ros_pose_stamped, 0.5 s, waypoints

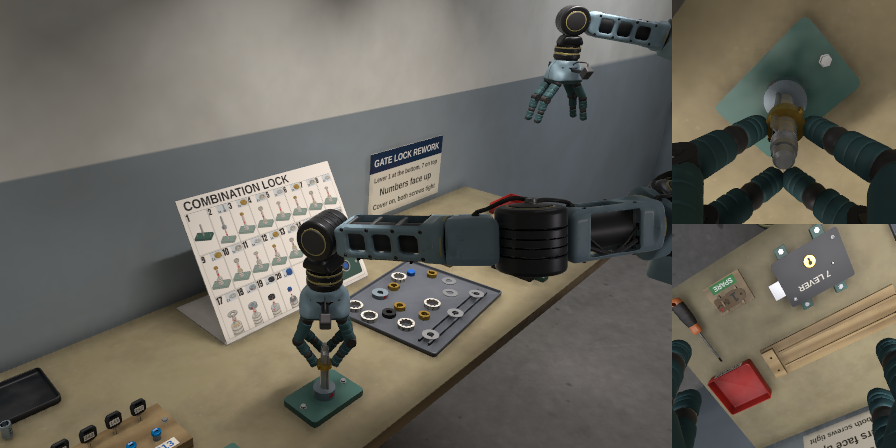R 471 -198 379, 0 0 -100, 44 90 0, 112, tips 19 -66 131, 19 66 131, -19 66 131, -19 -66 131. L 434 611 84, -2 -1 -100, 67 74 -2, 19, tips 19 19 131, 19 -17 131, -19 -7 127, -19 6 127. Base. Camera -143 1153 660, 66 -64 -39, -69 -72 2
right_pose: {position: {x: 0.4711, y: -0.1980, z: 0.3791}, orientation: {x: -0.228, y: -0.974, z: 0.002, w: 0.000}}
right_gripper: {position: 0.1117}
right_thumb: {thumb_x: 0.0186, thumb_y: -0.0659, thumb_z: 0.1312}
right_index: {index_x: 0.0186, index_y: 0.0657, index_z: 0.1312}
right_middle: {middle_x: -0.0186, middle_y: 0.0657, middle_z: 0.1312}
right_ring: {ring_x: -0.0186, ring_y: -0.0657, ring_z: 0.1312}
left_pose: {position: {x: 0.4342, y: 0.6111, z: 0.0840}, orientation: {x: -0.362, y: -0.932, z: 0.006, w: 0.006}}
left_gripper: {position: 0.0194}
left_thumb: {thumb_x: 0.0186, thumb_y: 0.0185, thumb_z: 0.1305}
left_index: {index_x: 0.0186, index_y: -0.0171, index_z: 0.1306}
left_middle: {middle_x: -0.0186, middle_y: -0.0070, middle_z: 0.1271}
left_ring: {ring_x: -0.0186, ring_y: 0.0062, ring_z: 0.1274}
base: {forward: 0.0000, left: 0.0000, turn_left: 0.000}

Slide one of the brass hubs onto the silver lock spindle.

right_pose: {position: {x: 0.4712, y: -0.1982, z: 0.3789}, orientation: {x: -0.229, y: -0.974, z: 0.001, w: 0.001}}
left_pose: {position: {x: 0.4339, y: 0.6107, z: 0.0420}, orientation: {x: -0.362, y: -0.932, z: 0.006, w: 0.006}}
left_gripper: {position: 0.0047}
left_thumb: {thumb_x: 0.0185, thumb_y: 0.0094, thumb_z: 0.1277}
left_index: {index_x: 0.0186, index_y: -0.0024, index_z: 0.1248}
left_middle: {middle_x: -0.0186, middle_y: -0.0038, middle_z: 0.1258}
left_ring: {ring_x: -0.0186, ring_y: 0.0027, ring_z: 0.1257}
